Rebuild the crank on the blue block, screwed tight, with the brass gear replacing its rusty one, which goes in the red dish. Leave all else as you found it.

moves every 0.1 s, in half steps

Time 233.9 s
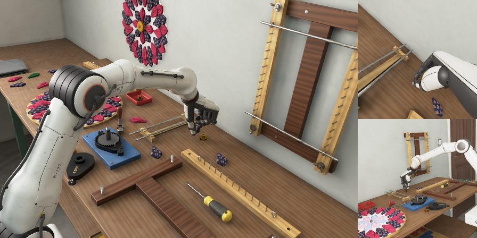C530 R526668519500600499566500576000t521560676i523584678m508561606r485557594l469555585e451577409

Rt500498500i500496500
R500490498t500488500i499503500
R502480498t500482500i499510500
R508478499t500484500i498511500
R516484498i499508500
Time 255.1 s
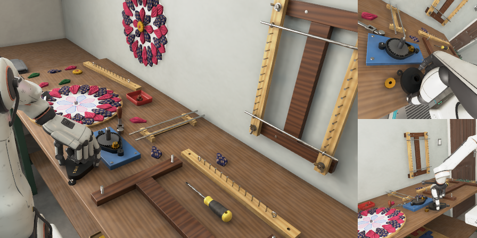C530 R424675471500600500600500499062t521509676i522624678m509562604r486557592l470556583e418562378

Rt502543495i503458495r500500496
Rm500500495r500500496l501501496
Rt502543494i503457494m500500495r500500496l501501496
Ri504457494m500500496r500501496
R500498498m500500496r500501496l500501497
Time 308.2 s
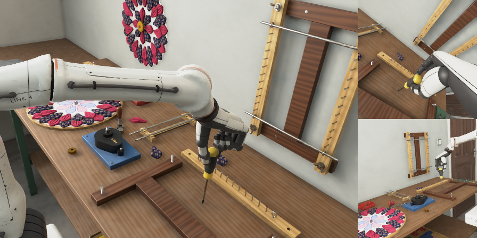C530 R532635433500600500573500568012t521542676i524589678m509562597r486559586l469557578e417561365

Rt505536487i499464485m500500496r500501496l501501497
Rt511534487i490466484m500500496r500501496l500501497
Rt516534488i490466484m500501497r500501496l500501497
R498496500500498500500t518534488m500501497r499501497
R498476500
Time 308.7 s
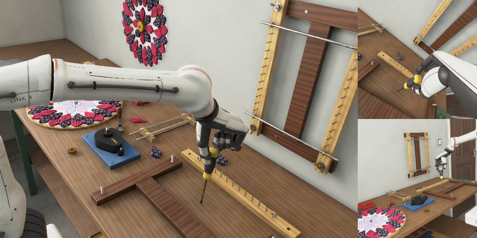C530 R532635433500600500573500568012t519543676i528588678m509563590r486560580l469559573e417561365

R495458503500496500500t513537486i501465485m500501499
R480456511502486498500
R464468523502472498500t503538486i506467487r500501499
R457478530500466500500t499537486
R455486532500464500500
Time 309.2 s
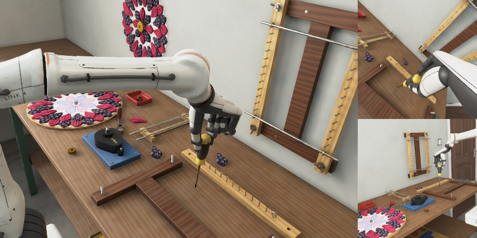C530 R526626437501600500560499580012t530542677i522588678m509564589r486561579l469559573e416561364

R453490531502462500500
R453490531504460501500
R452488533504462501500t498536486i506466486
R452488533502462500500
R453488531502462500500
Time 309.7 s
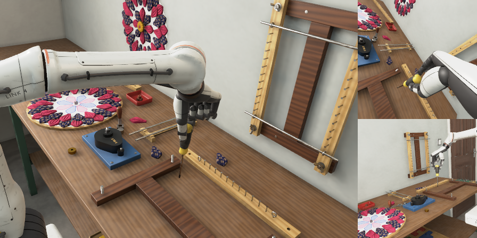C530 R513623447502600502528498596012t528542677i522588678m509564589r486561579l469559573e416561364

R453490531502462502500
R455490532502464502500t498536486
R455490532504464503500
R453492529504462503500
R453492531502462502500
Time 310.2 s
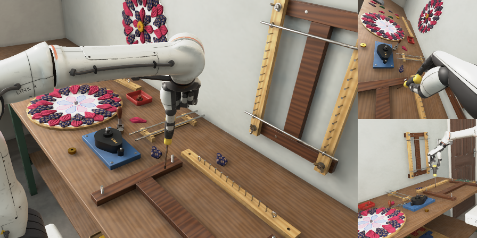C530 R502621454501600504497496600012t525542677i522588678m509564589r486561579l469559573e420561366

R455492532502462502500i506465485
R455492532502462502500
R453494531502462502500
R453494531504462503500t507535487i495465484
R453494531504462503500t512534487i493465484
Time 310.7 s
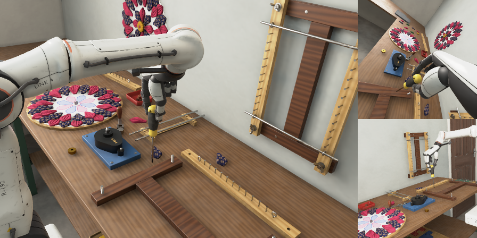C530 R488619464499600505458495591011t515544675i529588679m509564589r486561579l469559573e425561370

R455494532502464502500
R452494533502462502500t509537487i506466486
R452494533502462502500
R453494531502462502500
R455494532502462502500t502537486
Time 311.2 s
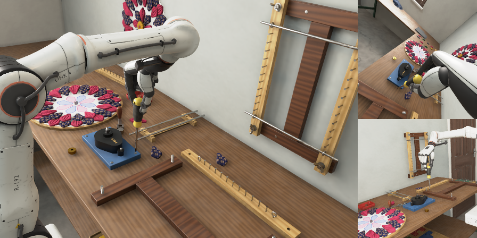C530 R475618473497600506429494570013t525542676i522588678m509564589r486561579l469559573e431562377

R455492532502462502500
R455492532502464502500
R453492529501464504500
R455496530501464504500
R462504525500470502500
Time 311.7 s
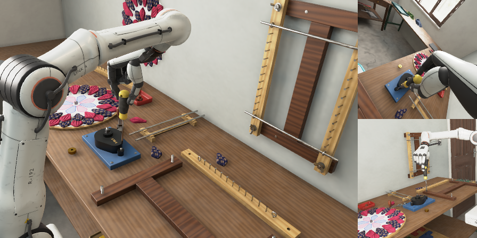C530 R463616482494600505411492544013t525542676i522588678m509564589r486561579l469559573e437565388

R471514518500478502500
R485516508500488502500
R498514502t501537487i506465486
R500508498
R501502496
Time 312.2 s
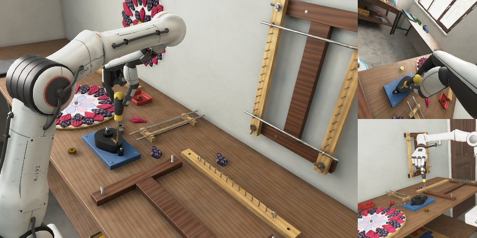C530 R458620485493600504405492531013t524542677i522588678m509564589r486561579l469559573e438566392

hold
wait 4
R501498496
hold
Rt501536486
hold
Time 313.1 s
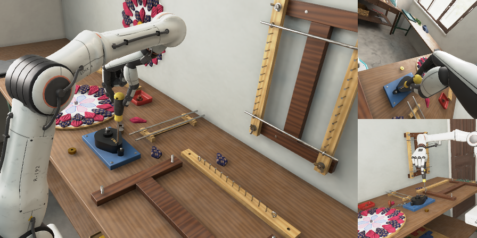C530 R458620485493600504405492531013t523542676i522589678m509564589r486561579l469559573e438566392

hold
R495498493505500491500
R491498491509500483500
R501498494506500487500
R514502500
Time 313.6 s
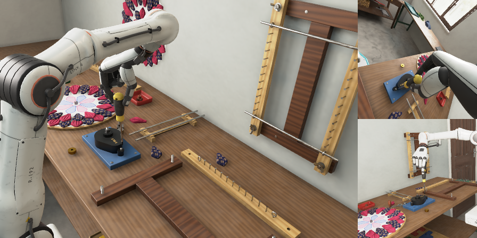C530 R459621485501600508405499531013t522543676i522589678m509564589r486561579l469559573e435565388

R516508502
R506512499
R498510498
R498506498
hold
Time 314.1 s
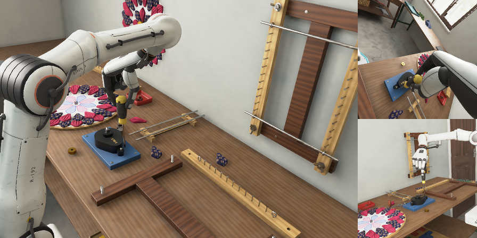C530 R460623485501600508405498531013t522543676i522589678m509564589r486561579l469559573e436565389

hold
hold
R497500495
R493504493
R493502493
R495498493
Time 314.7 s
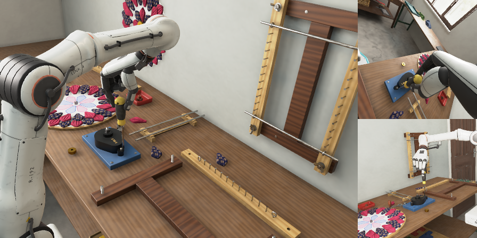C530 R459624484501600508405498531013t522543676i522589678m509564589r486561579l469559573e435565388

R495498495
R495498495
hold
R499498496
R499498496
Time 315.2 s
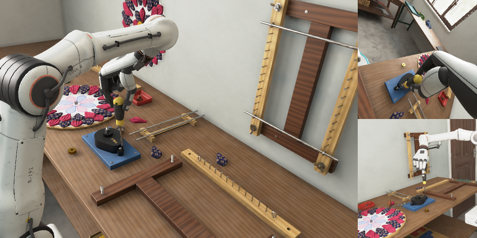C530 R458624484501600508405498531013t522543676i522589678m509564589r486561579l469559573e434564387

hold
hold
hold
R500492498
R500488498
R501486496
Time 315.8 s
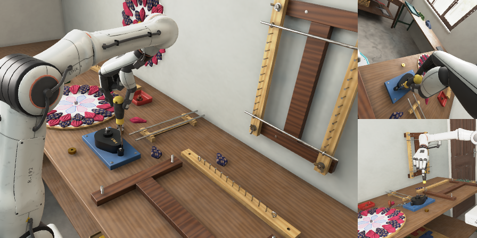C530 R458623484501600508405498531013t522543676i522589678m509564589r486561579l469559573e434564387

R497488495
R493490493
R491494491
R493496493
R497498495
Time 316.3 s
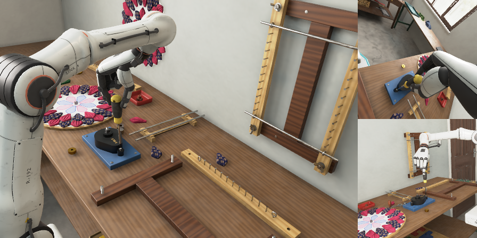C530 R456621483501600508405498531013t522543676i522589678m509564589r486561579l469559573e433564386

hold
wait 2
R505502497500500502500
R509508497501500504500
R506510499
R500506498500500502500
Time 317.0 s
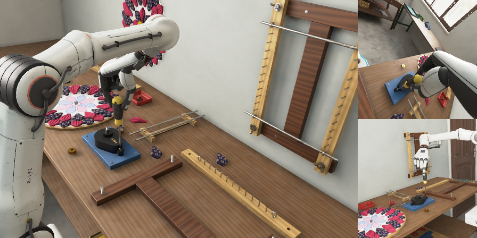C530 R457623483499600508405496531013t522543676i522589678m509564589r486561579l469559573e434564386

R499506496
R501508496
R500508498
hold
R500510498
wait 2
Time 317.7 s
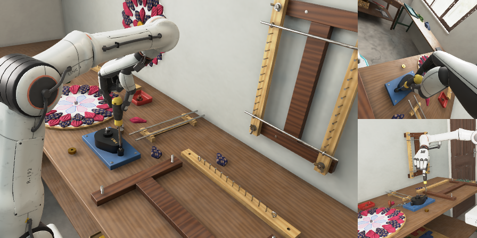C530 R457624483498600508405496531012t521543676i522589678m509564589r486561579l469559573e434564386

R500506498498536500500
R500504498498572500500
R501504496500582500500
R500504498500578498500
R500504498500576498500
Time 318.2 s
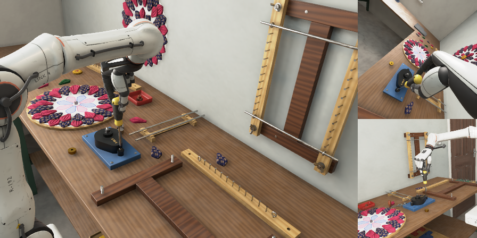C530 R457624483503600505441497581012t521543676i522589678m509564589r486561579l469559573e424561371

R500504498502572498500
R501504496502564498500
R501504496500558498500t505536487i506464485
R501504496500554498500
R501506496498554498500
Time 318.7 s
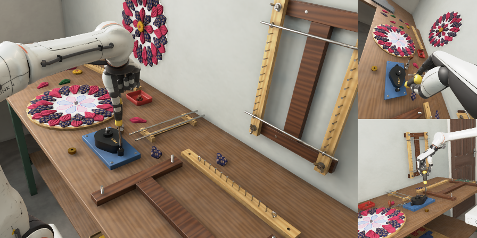C530 R458624483505600504495497600012t521543676i522589678m509564589r486561579l469559573e416562356

R498506498498554498500
R498506498498552498500
R500506498498552498500
R500506498498552498500
R500508498498554500500
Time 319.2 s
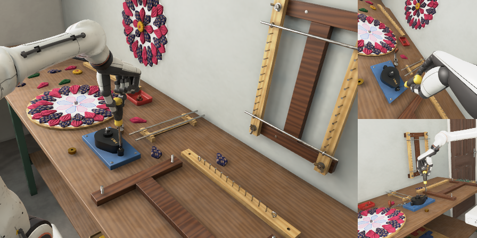C530 R458624483507600501543496590013t521542676i522588678m509564589r486561579l469559573e416563350

R500508498498556500500
R500508500496558499500
R500508500496564499500
R500508500496578499500
R500508500496590499500
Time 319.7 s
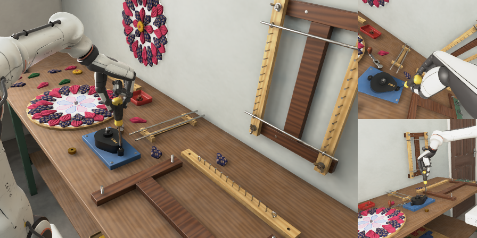C530 R458623482506600498588496547013t521542676i522588678m509564589r486561579l469559573e421561358

R500508500494594501500
R500508500494594501500
R500508500494590501500
R500508500496586501500
R502508498496580501500
